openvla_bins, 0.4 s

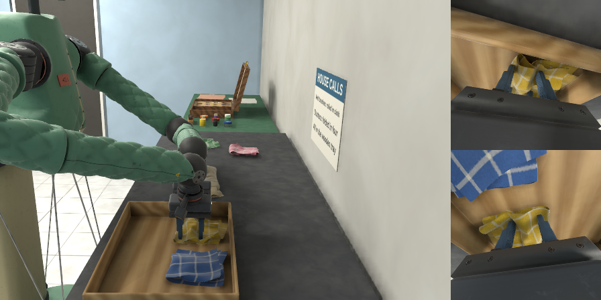R -97 236 1130, -4 89 46, -100 -2 -3, 46. L -102 211 1208, -3 100 0, 100 3 4, 45. Base. Camera 1431, 2 -96 -29

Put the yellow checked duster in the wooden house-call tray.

123 128 128 128 128 127 137 123 128 128 128 128 127 136 128 128 128
